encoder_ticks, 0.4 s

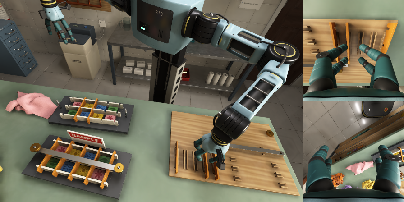R joints 130 84 -115 118 -79 101 124, 383 -360 1096, 0 0 -100, 0 100 0, 112, tips 19 -66 131, 19 66 131, -19 66 131, -19 -66 131. L joints 96 91 -109 101 -92 77 -50, 390 483 928, -1 -1 -100, 50 -87 0, 26, tips 19 21 131, 19 -21 131, -19 -21 131, -19 21 131. Torso joints 739. Base. Camera 734 432 1500, -56 -35 -75, -60 80 7
3524,3001,742,3391,1146,3198,3464,112,19,-66,131,19,66,131,-19,66,131,-19,-66,131,3137,3081,804,3197,998,2922,1485,26,19,21,131,19,-21,131,-19,-21,131,-19,21,131,739,0,0,2048

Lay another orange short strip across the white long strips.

3524,3001,742,3392,1146,3198,3464,112,19,-66,131,19,66,131,-19,66,131,-19,-66,131,3120,3092,798,3171,997,2895,1448,26,19,22,131,19,-21,131,-19,-22,131,-19,21,131,739,0,0,2048
